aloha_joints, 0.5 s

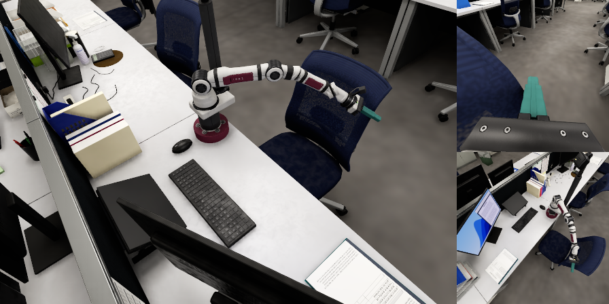R joints -55 80 43 87 -21 123, 496 567 65, 73 49 -48, 49 -86 -13, 0. Camera 932 -444 1010, -57 32 -76, 59 80 -11
[-0.953, 1.399, 0.754, 1.519, -0.372, 2.145, 0.00]

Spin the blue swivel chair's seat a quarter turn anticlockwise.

[-0.947, 1.385, 0.781, 1.504, -0.375, 2.163, 0.00]
